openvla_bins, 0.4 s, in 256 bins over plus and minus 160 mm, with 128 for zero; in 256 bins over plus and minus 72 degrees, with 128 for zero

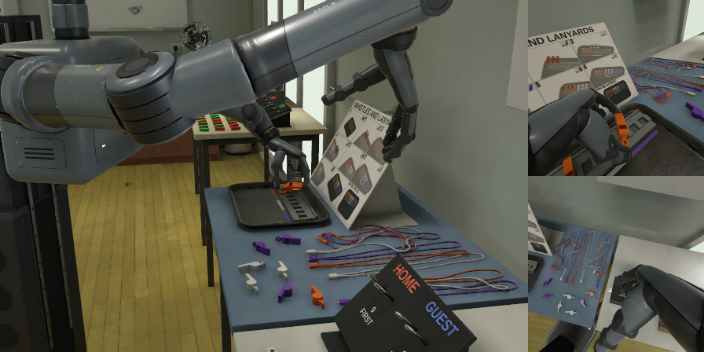R 147 -83 838, -56 61 56, 80 57 18, 96, tips 17 -13 122, 29 106 123, 6 107 125, -18 107 121. L 76 21 1520, 1 99 -12, -99 3 13, 40, tips 17 -8 124, 27 -85 125, 6 -44 71, -13 -40 63. Base. Camera 558, -1 -95 -30

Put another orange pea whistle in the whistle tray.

128 128 128 128 128 128 255 128 128 128 128 128 128 128 128 128 128 128 128 128 108 210 104 103 123 101 128 128 128 128 128 128 128 128 128 128 128 128 128 128 128
